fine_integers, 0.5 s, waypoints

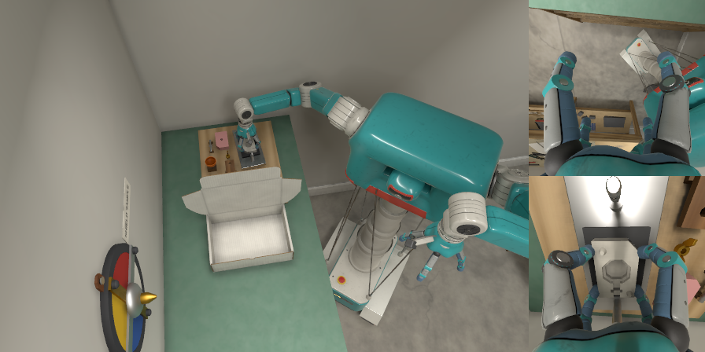R 66 -672 908, 3 5 -100, 0 -100 -5, 76, tips 0 -46 123, 43 0 123, 0 44 123, -45 0 123. L 400 121 1387, 0 0 -100, 0 -100 0, 126, tips 0 73 123, 73 0 123, 0 -73 123, -73 0 123. Base. Camera 901 -24 2310, -44 -30 -85, -53 85 -2
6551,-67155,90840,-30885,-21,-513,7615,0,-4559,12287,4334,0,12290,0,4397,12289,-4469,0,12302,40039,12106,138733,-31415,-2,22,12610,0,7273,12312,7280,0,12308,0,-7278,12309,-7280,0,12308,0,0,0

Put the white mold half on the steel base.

6584,-67144,90861,-30892,-26,-532,7896,0,-4772,12295,4532,0,12311,0,4635,12297,-4688,0,12317,40119,12127,138710,-31415,-10,21,12610,0,7273,12311,7280,0,12308,0,-7278,12309,-7280,0,12308,4,4,-6
